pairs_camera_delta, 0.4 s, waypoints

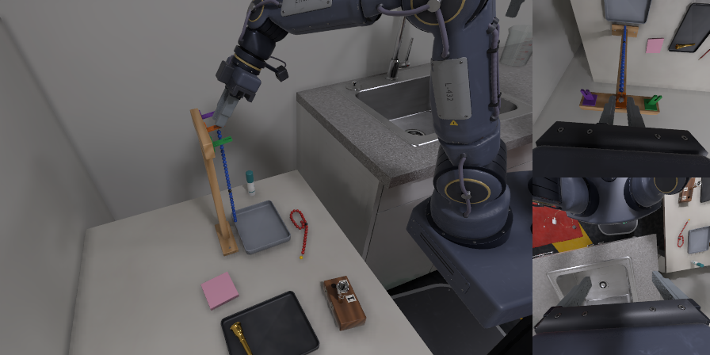R 484 -355 660, 7 77 64, -97 20 -14, 110. L -103 -131 672, -49 78 39, 34 58 -74, 20. Camera 717, -7 -77 -64

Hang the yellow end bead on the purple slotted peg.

R: position x=+1 y=+0 z=+0 rotation rx=+0.0 ry=-0.1 rz=+0.1 | L: position x=+66 y=-11 z=-2
